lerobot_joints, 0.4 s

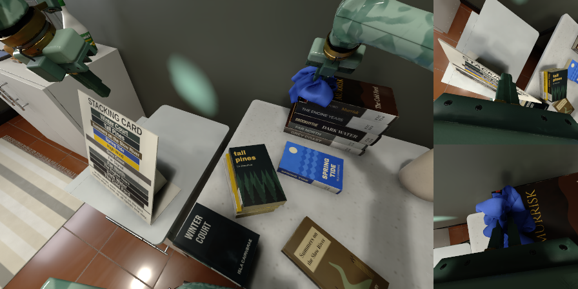R joints 109 28 -90 71 95 -93 89, 727 -221 944, 48 -14 -87, -29 -96 0, 9. L joints 110 73 -74 118 131 -106 78, 493 309 1004, 29 -20 -93, -6 -98 19, 0. Torso joints 209. Base. Head 9 52. Camera 199 11 1236, 61 9 -78, 15 -99 0
{"right_j1.pos": 108.8, "right_j2.pos": 28.3, "right_j3.pos": -90.5, "right_j4.pos": 70.7, "right_j5.pos": 95.1, "right_j6.pos": -92.9, "right_j7.pos": 89.0, "right_grip.pos": 8, "left_j1.pos": 109.7, "left_j2.pos": 72.9, "left_j3.pos": -74.2, "left_j4.pos": 118.0, "left_j5.pos": 130.6, "left_j6.pos": -105.7, "left_j7.pos": 78.3, "left_grip.pos": 0, "t1.pos": 209.5, "forward.pos": 0.0, "left.pos": 0.0, "turn_left.pos": 0.0, "pan.pos": 8.6, "tilt.pos": 51.6}

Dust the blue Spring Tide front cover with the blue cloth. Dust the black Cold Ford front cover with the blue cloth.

{"right_j1.pos": 106.4, "right_j2.pos": 25.8, "right_j3.pos": -86.8, "right_j4.pos": 54.0, "right_j5.pos": 92.1, "right_j6.pos": -86.5, "right_j7.pos": 72.6, "right_grip.pos": 4, "left_j1.pos": 109.8, "left_j2.pos": 72.8, "left_j3.pos": -74.2, "left_j4.pos": 118.1, "left_j5.pos": 130.7, "left_j6.pos": -105.8, "left_j7.pos": 78.7, "left_grip.pos": 0, "t1.pos": 209.4, "forward.pos": 0.2, "left.pos": 0.0, "turn_left.pos": 0.0, "pan.pos": 8.6, "tilt.pos": 51.6}
